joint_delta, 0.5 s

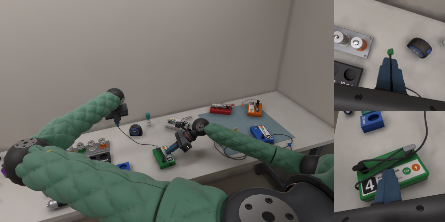R joints 39 9 -50 85 70 -58 139, 790 232 43, 7 82 -57, 100 -9 0, 0. L joints 87 53 -99 84 69 -60 -137, 967 449 170, 44 9 -89, 8 -100 -5, 1. Torso joints 732. Camera -66 406 845, 82 -18 -54, -26 -96 -8

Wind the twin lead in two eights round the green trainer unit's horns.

R500499498494496496500500 L552592502629502439523499
